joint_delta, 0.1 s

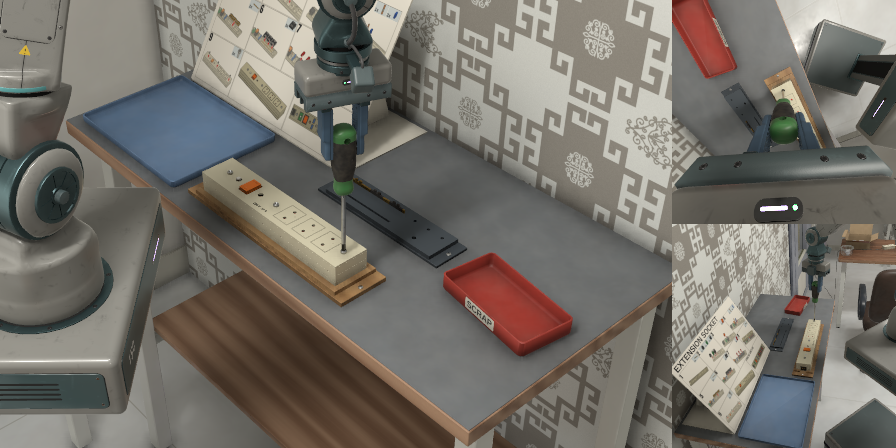R joints -59 14 -41 120 13 51 81, 424 154 223, -1 1 -100, -94 -34 1, 31. Torso joints 580. Base. Camera 434 -976 951, -1 80 -60, 100 1 -1

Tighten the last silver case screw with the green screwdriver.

R457516450501526499787491 B500500500
